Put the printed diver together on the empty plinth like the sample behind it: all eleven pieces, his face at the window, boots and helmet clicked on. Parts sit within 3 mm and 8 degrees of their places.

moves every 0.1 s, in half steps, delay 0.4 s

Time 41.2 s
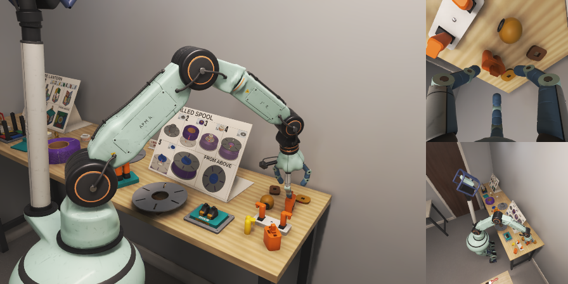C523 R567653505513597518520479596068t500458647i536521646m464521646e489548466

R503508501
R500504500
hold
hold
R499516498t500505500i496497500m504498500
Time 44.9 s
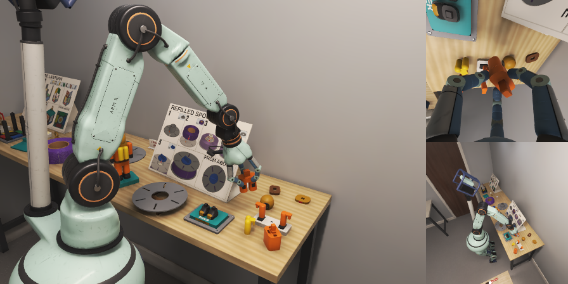C523 R522642496532594513580466549035t500477646i525515647m479513645e449521456

R446536493495534507500
R474540497497518504500i490492496m503502500
R494530501499506503500t500504499i493493497m501502500
R500514500t500503499
R502504499
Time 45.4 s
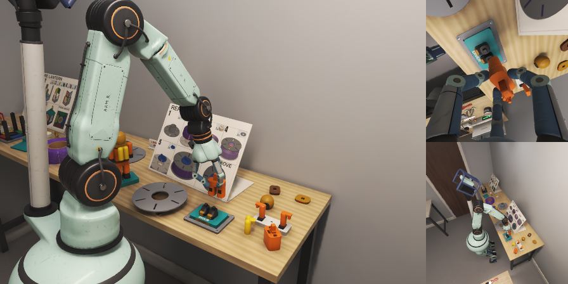C523 R497646492521598494598479500035t500477646i526515647m479513645e444519456

hold
R500500500
hold
hold
R498502501500502500500
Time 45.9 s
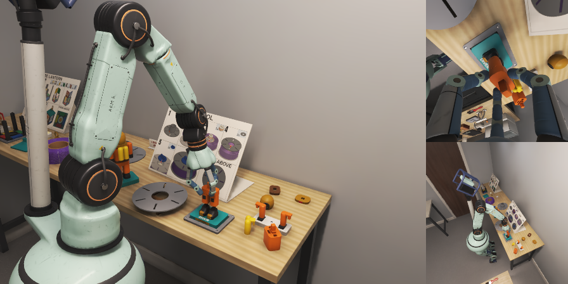C523 R495651492519598492598480496036t500477647i526515647m479513646e447521459

R498506501500504500500
R498508501502506499500
R498510501502506499500
R498510501502504499500
R498510501500502500500
R499510498
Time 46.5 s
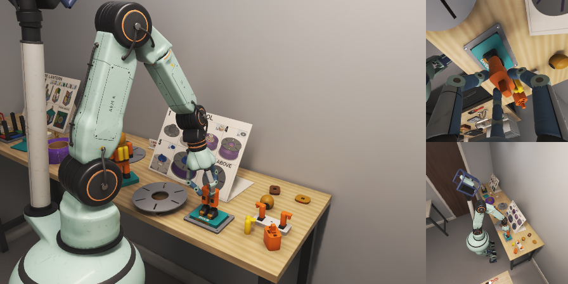C523 R495652492519598492598480493036t500477647i526515647m479513646e447521460

R500510500
R500508500
R500508500
R500506500
hold
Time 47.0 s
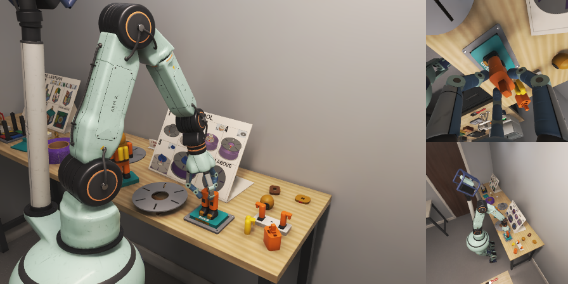C523 R495655492519598492598480491036t500477647i526515647m479513646e449522462

Rt500504498i492493497m502501500
Rt500505498i491493496m503500499
hold
Rt500502500i496497499m501500500
Rt500499500i501500500m499501500
Rt500497500i502501500m497502500
Rt500495500i504502500m496503500
Rt500484500i511506500m487508501
Rt500485500i511506500
Rt500489500i505503500m491505501
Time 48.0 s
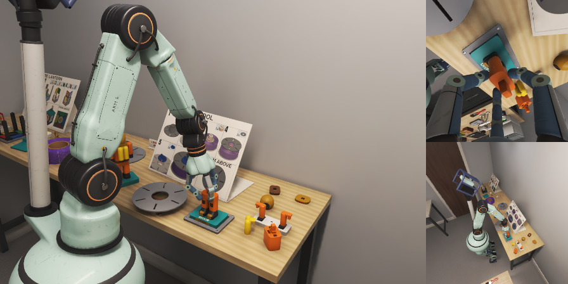C523 R495656492519598492598480491038t500476646i527516647m478513645e450522462

hold
hold
hold
hold
R500498500
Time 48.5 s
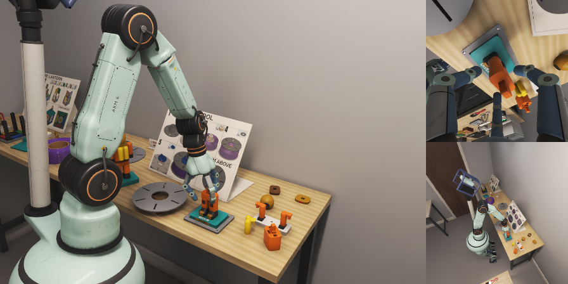C523 R495656492519598492598480491065t500460647i535521647m466520647e450522462

R500482500
R500458500
R509432505502500499500
R523414511505502497500
R551414524508504494500
R581428535514504491500
R605458543515502490500
R618488543515502490500
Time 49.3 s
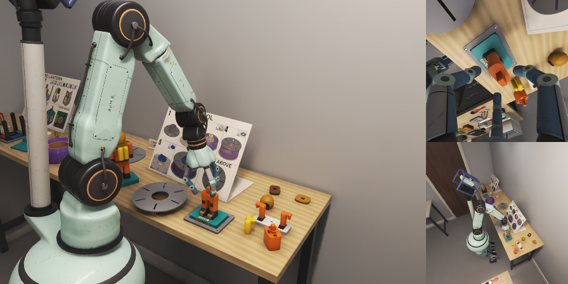C523 R496646493520598493597479491065t500460647i535520647m466520647e442519454

R623512543513504496500
R624524545511504499500
R622534551507502505500
R615540556501502511500
R604550565496504515500
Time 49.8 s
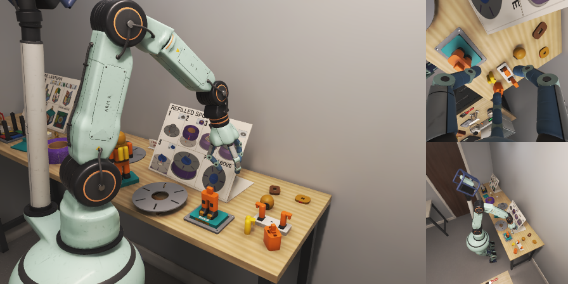C523 R521633503526596505596475485065t500460647i535520647m466520647e452522459

R591560579494504520500
R568570587492504521500
R546578591492504521500
R527578576494502516500
R516572552496502511500
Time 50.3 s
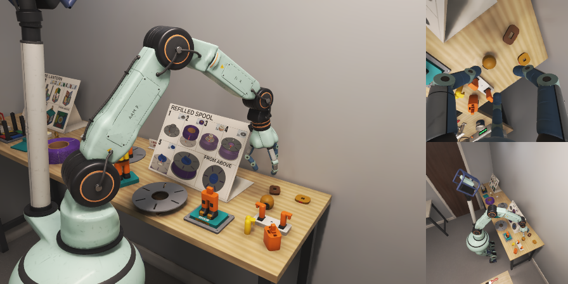C523 R551643519516599506597485481065t500460647i535520647m466520647e480544475

R507552528
R503530510
R501514502
hold
hold
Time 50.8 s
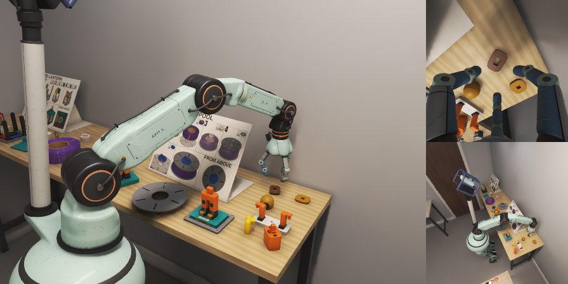C523 R561662538500600499598500479065t500460647i535520647m466520647e494575489

hold
R500518500500498500500
R501534502500496500500
R502542504
R501542502501496502500
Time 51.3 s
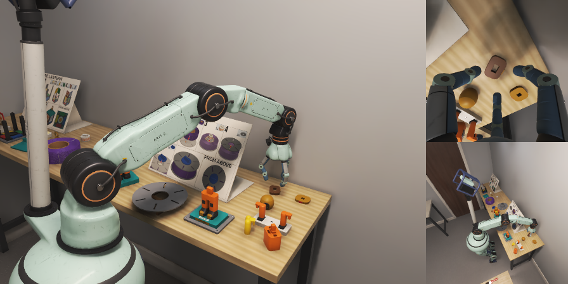C523 R561665538500600500598500479065t500460647i535520647m466520647e494575489

R500536500
R502526499
R502512499
R500506500
hold
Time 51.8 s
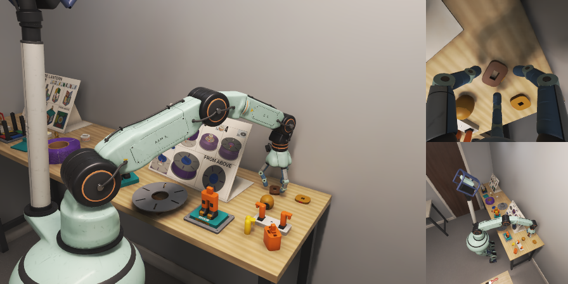C523 R561674539499600500598501482065t500460647i535520647m466520647e496581490

hold
R499504498t500505500i496498500m504498500
R501502497
Rt500505500
Rt500505500i496498500m504498500
Rt500505500i496498500m504498500
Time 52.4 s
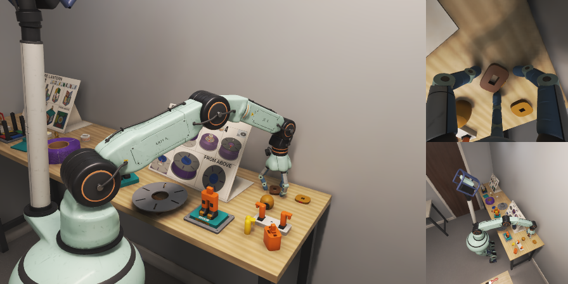C523 R561676539500600500598500482064t500460647i535520646m466520646e496582490

Rt500505500i496498500m504498500
Rt500505500i496498500m504498500
Rt500501500i499499500m499500500
R499498498t500503499i496498499m504497499
R498482496499504498500t500506497i492495497m508495497
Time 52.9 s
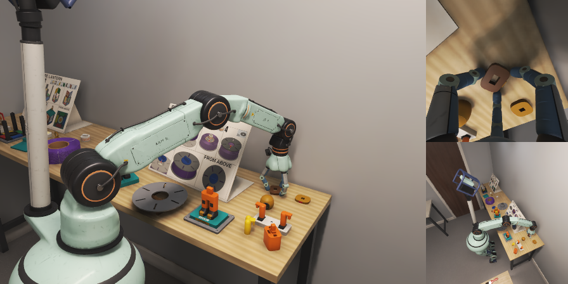C523 R562676538500600500598500482051t500468647i530517646m470518646e496582490

R495462494501510497500m509494497
R482448476507522492500t500507498i492495498
R466444452514536487500
R450444428521550483500m508495498
R441450418526562481500
R435458416528566484500
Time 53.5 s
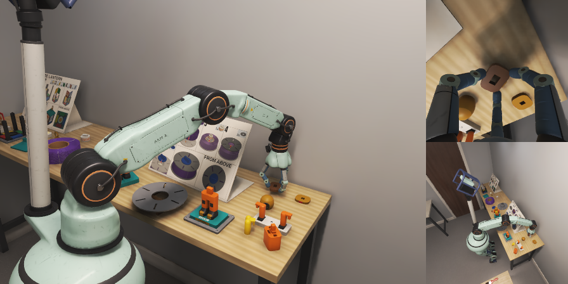C523 R560669536503600502596498474048t500469646i528517646m472517646e494572488

R434462418529568491500
R431464424529570500500
R427464431526572508500
R423464441519570516500
R419462450513570523500
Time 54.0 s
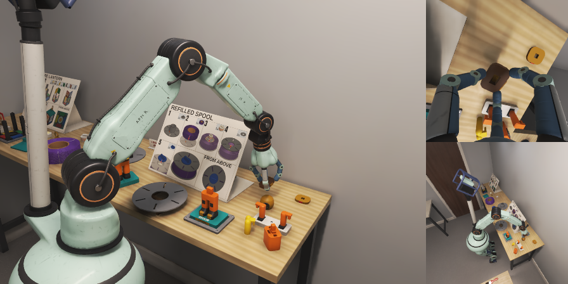C523 R546656516524595518566498425048t500470646i528517646m472517646e475538471

R414462459505570529500
R410462465498568534500
R406464470491568537500
R403468473486564536500
R407480478485554529500
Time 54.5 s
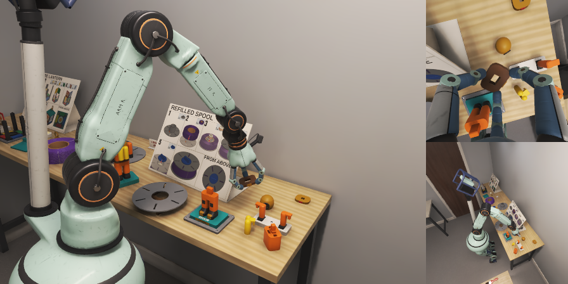C523 R524645500523596518504517402048t500470646i528517646m472517646e456524459

R420496481486542522500
R450518488491526513500
R480532496495512507500
R496526500497504504500
R500512500
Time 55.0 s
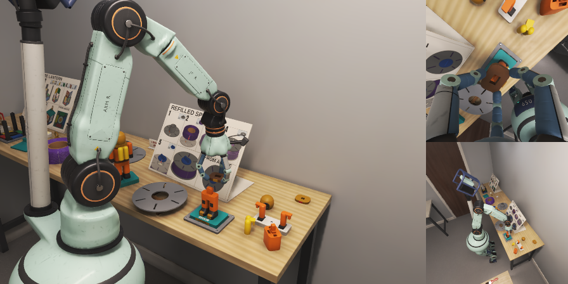C523 R499639493502600502450503414048t500470646i528517646m472517646e445519454

hold
hold
hold
hold
R500502500
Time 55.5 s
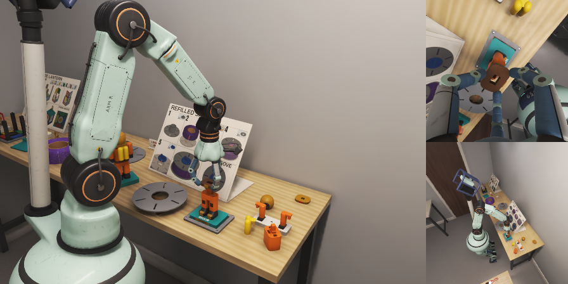C523 R496644492499600499445499417048t500470646i528517646m472517646e447520456

R501506502500498500500
R503510501
R502510499500498500500
R500510500
R500510500i493494497
R500510500
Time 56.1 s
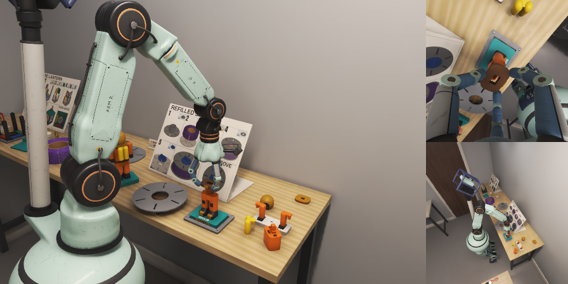C523 R497645492499600499445499416048t500470646i528517646m472517646e448520456

R500510500
R500510500
R500510500
R500510500
R500510500
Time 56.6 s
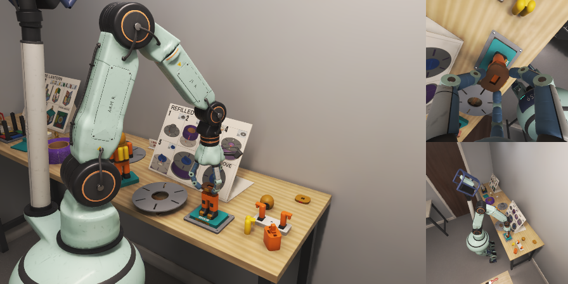C523 R497648492499600499446499416048t500469646i529516646m472517646e450521458

R500510500
R500510500
R500508500
hold
hold
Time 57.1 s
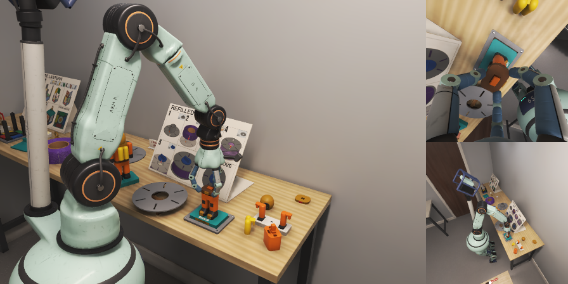C523 R497650492499600499446499416048t500469646i529516646m472517646e451522459

hold
Rt500504499i496498499m504497499
Rt500501500i499500500m501500500
Rt500498500i502501500m498501500
Rt500496500i504502500m496502500
Rt500488500i509505500m491505500
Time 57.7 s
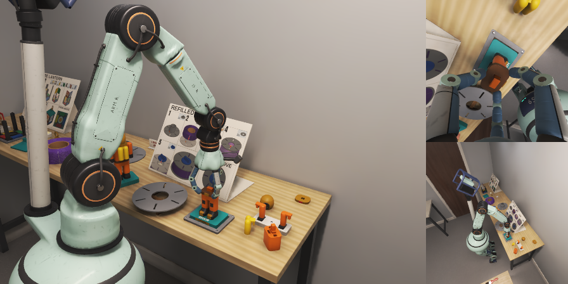C523 R497651492499600499446499416048t500469646i529516646m472517646e452522459

Rt500484500i512507500m488507500
Rt500488500i509505500m491505500
Ri505503500
hold
hold
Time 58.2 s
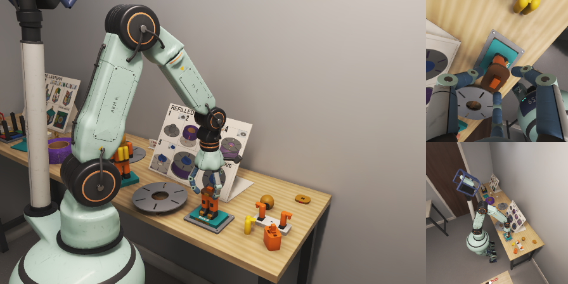C523 R497651492499600499446499416067t500458647i536521646m464521647e452522459

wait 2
R502488499502498499500
R506466495504498498500
R526460481510496493500
R554474461524492484500
R573490448529490477500
R575500444526488475500
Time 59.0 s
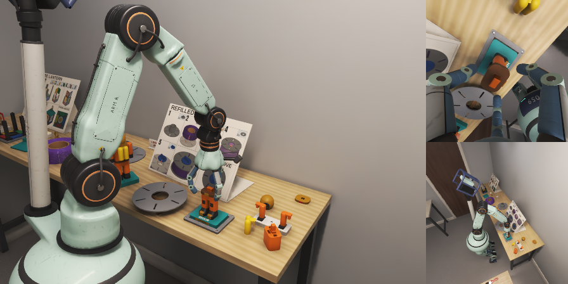C523 R497649492500600500447500415079t500453647i541523646m459524646e450521457

R573508448521486474500
R577514443517486481500
R594518433513482489500
R607522431508482503500
R604528435503484516500
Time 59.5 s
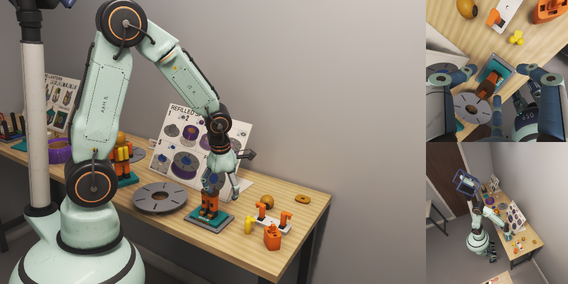C523 R514645481515596522456527414079t500453647i541523646m459524646e450520450

R586536443501488521500
R563544456501492517500
R537540476503496510500
R514526491
R502512499
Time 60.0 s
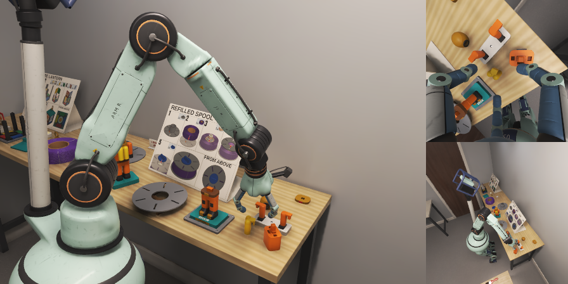C523 R539651465509594533468534412079t500453647i541523646m459524646e476531445

R498506501499500498500
hold
hold
R500500500
hold
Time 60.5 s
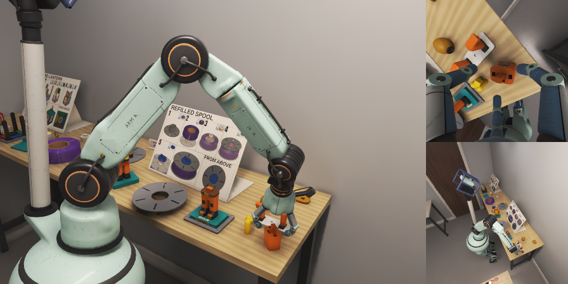C523 R546658460502594535468533411079t500453647i541523646m459524646e484537443

hold
R504516500t500505500i496498500m504497500
R506532499
R506540499t500505500i496498500m504497500
R503540501t500505500i496498500m504498500
R500534500t500505500i496498500m504498500
R500524500t500505500i496498500m504498500
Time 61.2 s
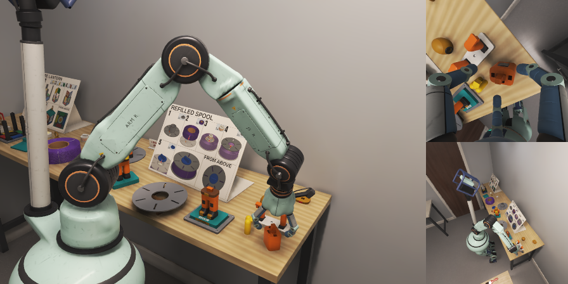C523 R547661460502594534468533411075t500455647i540523646m461523646e487539443

R500514500t500505500i496498500m504498500
Rt500505500i496498500m504498500
Rt500505500i496498500m504498500
Rt500505500i496498500m504497500
Rt500505500i496498500m504497500
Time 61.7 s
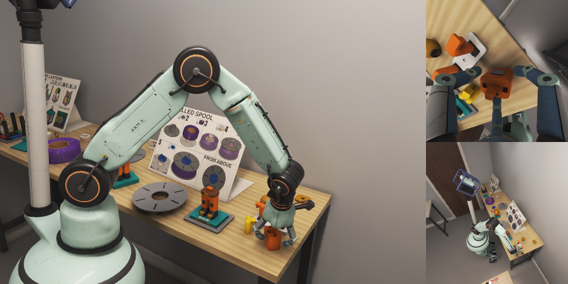C523 R547669460502594534468533411062t500462647i534520646m466520647e491543443

Rt500501500i496498500m499500500
Ri496498500m499500500
Rt500503499i499499500m503498499
Rt500507498i496497499m509495498
Rt500509498i494496498m512493497
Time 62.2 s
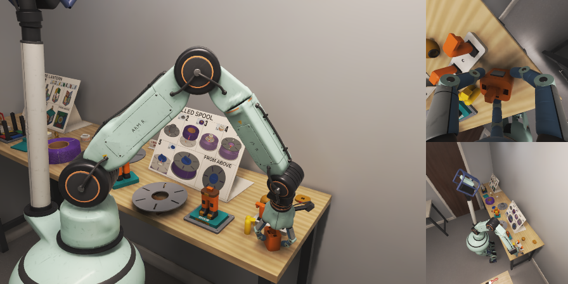C523 R547670460502594534468533411051t500468647i529517646m470518647e491543443

R500496500500498500500t500508498i493497498
R498480501498490496500i493498498
R494460505496480491500m509492497
R480452514491458482500
R469454519487438473500i493499498
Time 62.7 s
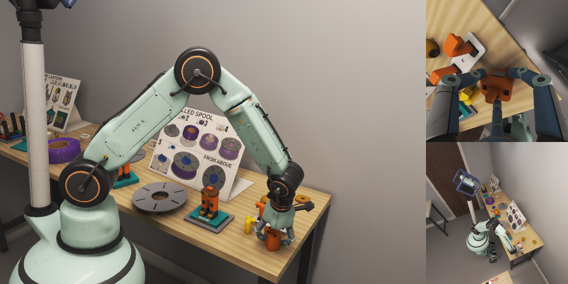C523 R547670460502594534468533411048t500470647i527515646m471518647e491543443

R465460524485430469500
R465466524484430470500
R466472521483428473500
R466474523483428473500
R466474523482428476500
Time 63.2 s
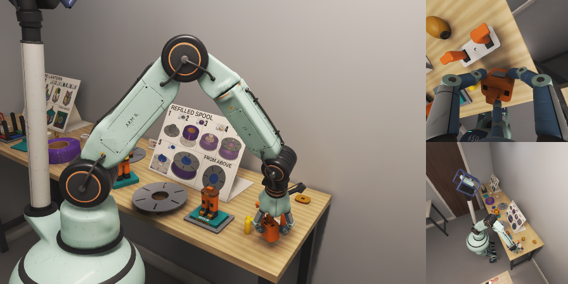C523 R542659463506596529508528404047t500471647i526515646m470518647e479533447

R467476520480428476500
R469478519479428479500i494500498
R468478522477426480500
R468480522476428483500
R468480522473428486500
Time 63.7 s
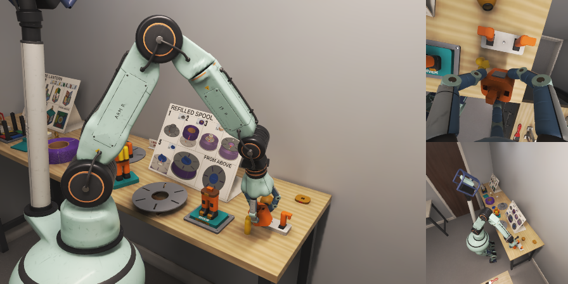C523 R533652469515597520571503430047t500471647i526515646m470518647e465526450

R470480521472428489500
R470480521473426491500
R470480521472426491500
R470480521471428494500
R468480522471428499500i495500499
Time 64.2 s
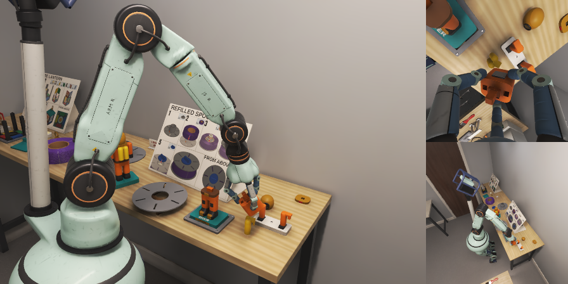C523 R525646474522597510598479493047t500471646i526516645m470518647e454521452

R467480520470428501500
R468480522468428502500
R468480522469428504500
R466482523469430508500
R465482524468430511500
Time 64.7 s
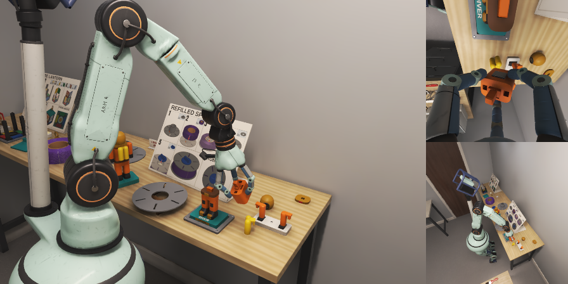C523 R516640480524597499571484568047t500471646i526516646m470518647e445519452

R464480526468428513500
R462482527468430513500
R457486530469430515500
R456494532470434516500
R466512523479452512500
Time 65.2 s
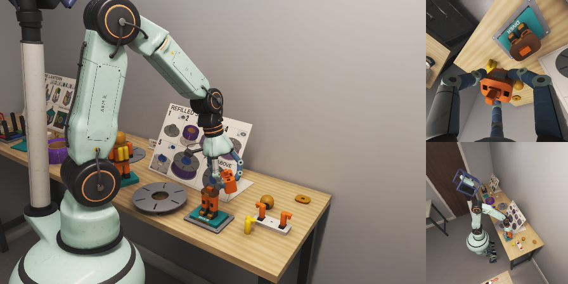C523 R507636485522596486519510598047t500471646i526516646m470518647e442518452

R483530510488472508500
R495526503495488504500
hold
R500502500
hold
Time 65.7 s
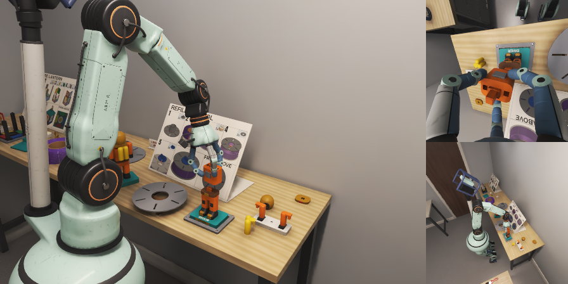C523 R497635491522594475463532587047t500471646i526516646m470518647e443519457

R500500500499500498500
hold
hold
hold
R499504498502494499500
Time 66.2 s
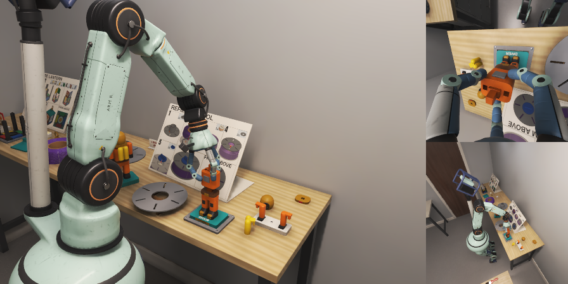C523 R497638491522594475460532586047t500471646i526516646m470518647e443520458

R498508496502490499500
R496508497502490499500
R499510498502492499500
R500510500502494499500
R499510498
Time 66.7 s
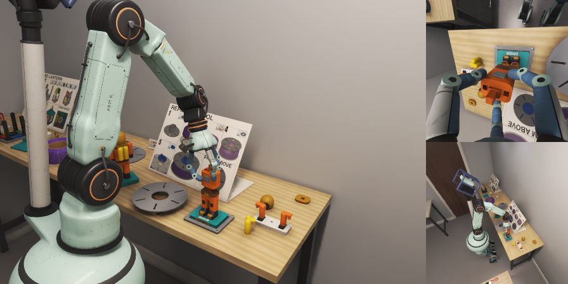C523 R497638491524594476457532584047t500471646i526516646m470518647e443519457

R500510500
R500510500
R500510500
R500510500
hold
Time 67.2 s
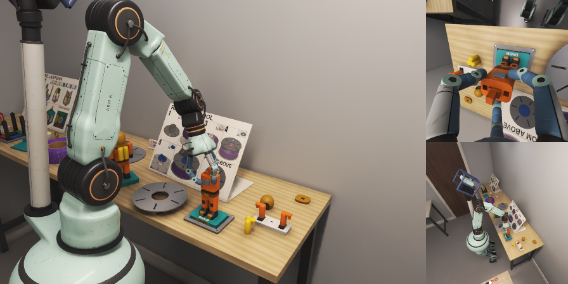C523 R496641491525594478453532582047t500471646i526516646m470518647e443520458

hold
Rt500504499i497500500m508494497
Rt500501500i499500500m503498499
Rt500499500i501501500m499500500
Rt500497500i503502500m497502500
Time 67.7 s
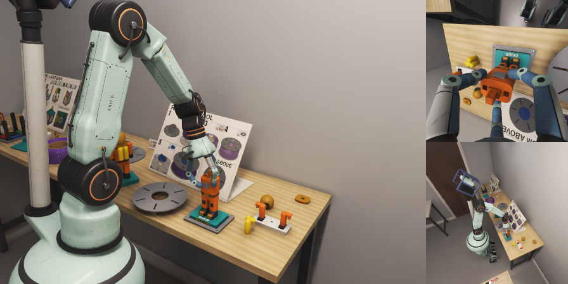C523 R496643491525594478453532582048t500470647i526516646m469518647e444520459

Rt500495500i504503500m496502500
Rt500490500i508504501m494504500
Rt500492500i506502501m498501500
Rt500495500
Rt500499500m502499500
hold
R500496500
R500476500
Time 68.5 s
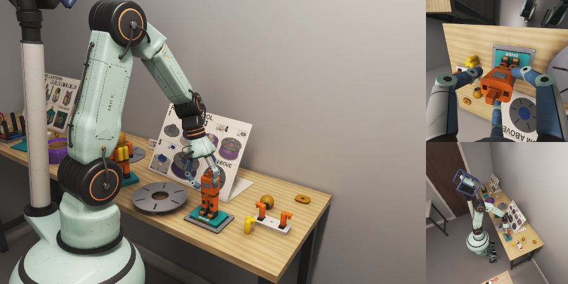C523 R496643491525594478453532582064t500460647i533519647m464521647e444520459

R501456497
R506440480501502502500
R513438458504506503500
R533464429511508504500
R551500411513512505500
R568542434516514506500
